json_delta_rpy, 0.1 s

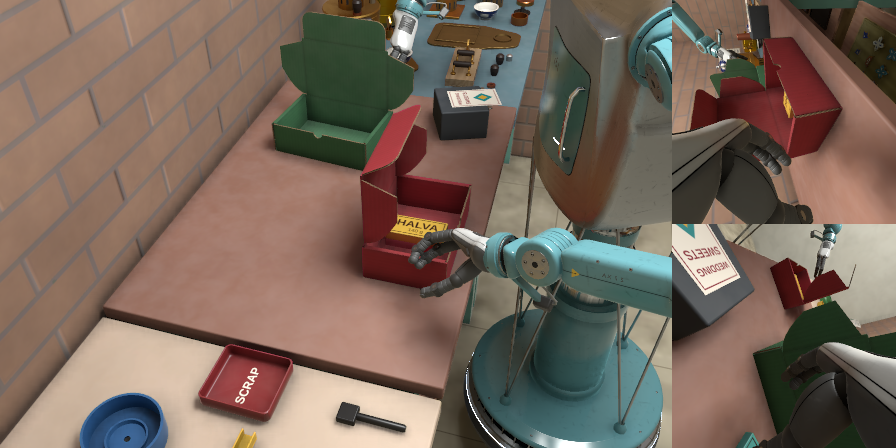R 398 -448 112, 41 -7 -91, 17 99 0, 80, tips 15 -1 124, 21 95 125, 4 94 125. L 397 243 102, 80 1 -60, -6 100 -5, 50, tips 15 -14 124, 21 -79 126, 4 -79 125. Base. Camera 518 1007 849, 2 -77 -64, -100 2 -5

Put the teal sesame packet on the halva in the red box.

{"right": {"position": {"x": 21.1, "y": -7.3, "z": -6.8}, "rotation": {"roll": -0.2, "pitch": -0.9, "yaw": -0.8}, "grip": 0.83}}
